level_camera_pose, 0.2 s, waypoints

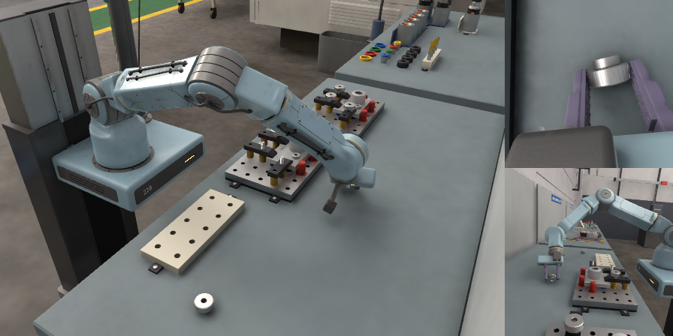R 233 643 890, 15 80 59, 97 0 -24, 36. Base. Camera 667, 0 56 83, 100 0 0
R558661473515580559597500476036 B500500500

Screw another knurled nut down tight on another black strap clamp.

R558661473515580559597500476000
